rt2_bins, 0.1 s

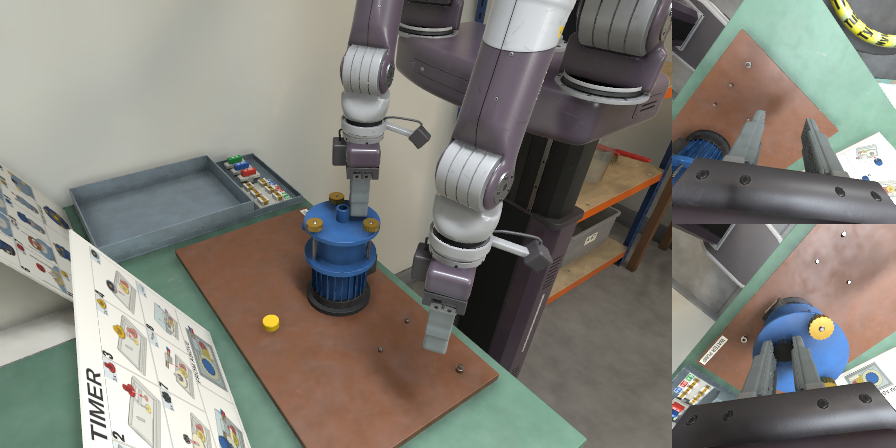R 356 7 205, 0 0 -100, 55 83 0, 23. L 415 269 179, 1 0 -100, 81 58 1, 46. Base. Camera 783 547 639, -48 -67 -57, -83 56 3

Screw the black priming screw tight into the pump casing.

0 128 128 128 128 128 170 153 128 128 128 128 128 128 130 128 128 128
